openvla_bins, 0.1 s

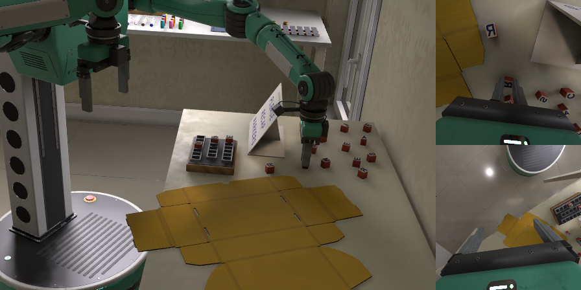R -234 -103 1197, -6 88 47, 47 -39 79, 110. L 233 38 1523, -6 88 47, 9 -46 88, 19. Base. Camera 754, 6 -88 -47

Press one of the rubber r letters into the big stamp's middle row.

128 128 128 128 128 128 255 128 128 128 128 128 128 0 128 128 128
